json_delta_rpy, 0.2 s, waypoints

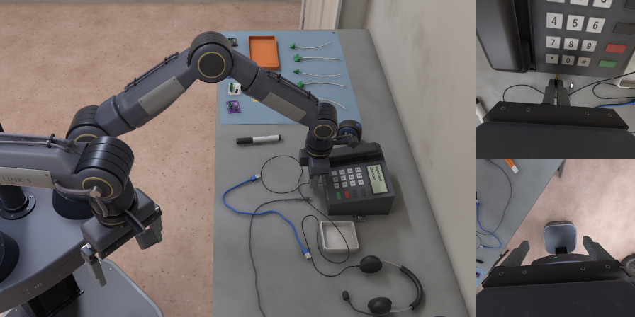R 444 28 1130, 0 0 -100, 0 -100 0, 110. L 426 610 831, 0 0 -100, 71 -71 0, 5. Camera 919 -198 1888, -48 50 -72, 72 69 0

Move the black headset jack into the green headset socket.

{"right": {"position": {"x": 0.5, "y": 0.6, "z": -0.3}}, "left": {"position": {"x": -1.5, "y": -3.6, "z": 12.3}, "grip": 0.00}}
